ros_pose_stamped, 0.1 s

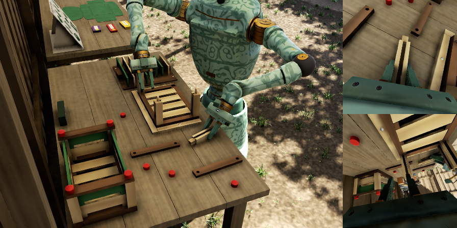R 656 0 149, 44 61 -66, -80 59 1, 33. L 609 287 10, 63 -15 -76, -23 -97 0, 29. Base. Camera 1506 848 869, -62 -52 -59, -64 77 0
right_pose: {position: {x: 0.6556, y: -0.0001, z: 0.1489}, orientation: {x: -0.409, y: 0.814, z: 0.189, w: 0.367}}
right_gripper: {position: 0.0332}
left_pose: {position: {x: 0.6087, y: 0.2874, z: 0.0097}, orientation: {x: 0.933, y: -0.108, z: 0.341, w: 0.040}}
left_gripper: {position: 0.0293}
base: {forward: 0.0000, left: 0.0000, turn_left: 0.000}

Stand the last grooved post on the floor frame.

right_pose: {position: {x: 0.6540, y: -0.0270, z: 0.1616}, orientation: {x: -0.369, y: 0.860, z: 0.145, w: 0.323}}
left_pose: {position: {x: 0.6110, y: 0.2880, z: 0.0255}, orientation: {x: 0.934, y: -0.106, z: 0.338, w: 0.039}}
left_gripper: {position: 0.0193}
base: {forward: 0.0000, left: -0.0001, turn_left: 0.000}
